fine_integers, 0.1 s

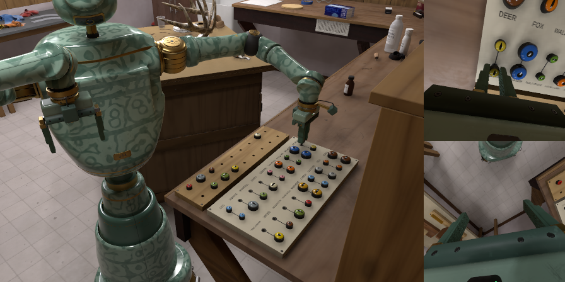R 324 -126 236, 0 0 -100, 0 100 0, 110. L 345 608 30, 0 -1 -100, 40 -92 1, 19. Base. Camera 1139 -138 699, -76 36 -54, 45 89 -3
32426,-12634,23626,6,-31404,-1,11000,34544,60760,3002,30661,6352,18,1913,0,0,0

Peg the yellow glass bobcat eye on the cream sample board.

32416,-12634,23624,6,-31407,-4,11000,34648,60711,2598,30658,6362,-4,0,7,-9,0
